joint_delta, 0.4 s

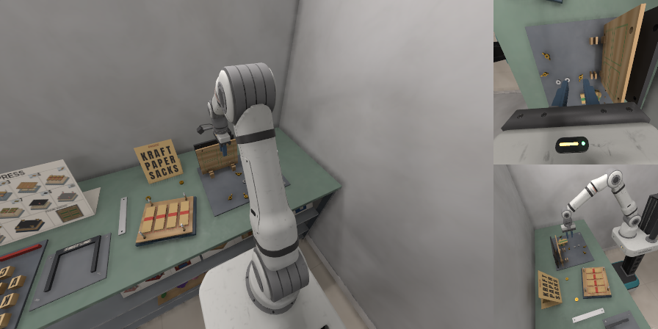R joints 4 29 96 0 55 85, 609 -38 1107, 0 0 -100, 100 2 0, 28. Torso joints 611. Base. Camera -3 116 1644, 64 -29 -71, -42 -91 0

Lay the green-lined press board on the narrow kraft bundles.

R496569386502548503500 B500500500
